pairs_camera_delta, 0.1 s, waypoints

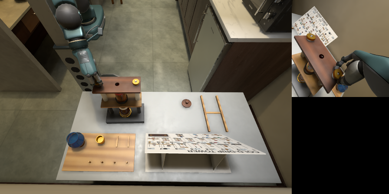R -202 -65 583, 1 54 84, 30 80 -51, 4, tips 1 33 124, 29 60 126, 6 44 70. Base. Camera 787, -1 -53 -85

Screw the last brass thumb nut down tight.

position x=+0 y=+0 z=+0 rotation rx=+0.2 ry=+0.2 rz=+0.6 grip=-4 thumb thumb_x=+8 thumb_y=+4 thumb_z=-1 index index_x=-5 index_y=-6 index_z=-2 middle middle_x=+0 middle_y=+0 middle_z=+0 | base forward=+0 left=+0 turn_left=+0.0
